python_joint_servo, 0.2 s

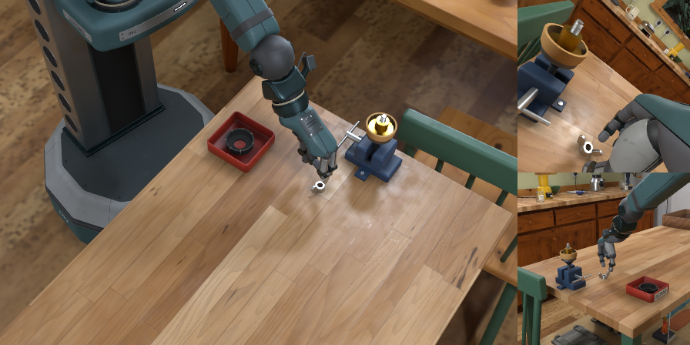R joints 1 31 92 20 0, 698 9 55, 0 0 -100, 100 -1 0, 18, tips 15 24 124, 15 70 125, 6 43 74. Torso joints 490. Camera 1205 -592 1165, -42 38 -83, 65 76 2
arm.servo_j([0.010, 0.541, 1.608, 0.344, 0.006])
arm.gripper.move(0.018)
arm.move_thumb(0.015, 0.024, 0.124)
arm.move_index(0.015, 0.070, 0.125)
arm.move_middle(0.006, 0.043, 0.074)
torso.move(0.490)

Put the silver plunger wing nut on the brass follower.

arm.servo_j([0.010, 0.594, 1.558, 0.342, 0.007])
arm.move_thumb(0.016, 0.024, 0.124)
arm.move_middle(0.006, 0.043, 0.073)
